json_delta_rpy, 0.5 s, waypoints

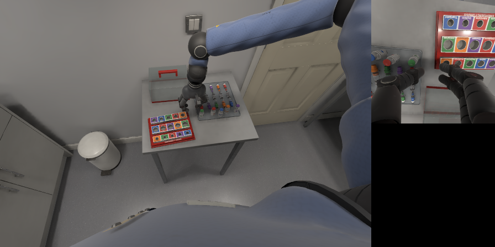R 680 -123 953, 10 5 -99, -4 100 4, 34, tips 0 -32 177, 15 24 178, -15 24 179. Base. Head -8 57. Camera 127 -16 1671, 53 -7 -84, -14 -99 0

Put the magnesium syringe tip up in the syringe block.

{"arm": {"position": {"x": 69.0, "y": -121.6, "z": -41.0}, "rotation": {"roll": 1.6, "pitch": 6.6, "yaw": -2.2}, "grip": 0.16, "thumb": {"thumb_x": 0.0, "thumb_y": 8.2, "thumb_z": -0.2}, "index": {"index_x": 0.0, "index_y": -1.9, "index_z": 0.0}, "middle": {"middle_x": 0.0, "middle_y": -2.3, "middle_z": 0.0}}, "head": {"pan": 0.0, "tilt": -0.2}}
